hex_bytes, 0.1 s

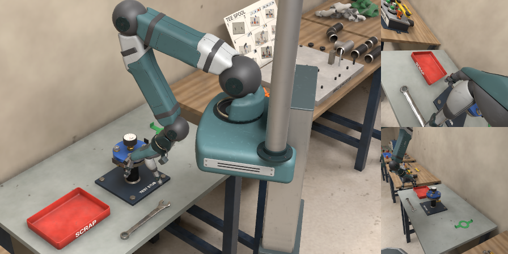R -148 1142 1432, 0 100 0, -93 0 36, 96, tips 15 -12 123, 21 106 124, 4 106 125. Base. Camera 1333, 0 55 83, 100 0 0

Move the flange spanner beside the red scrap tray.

8007FF89B800800800000800800800800800800800800800800800800
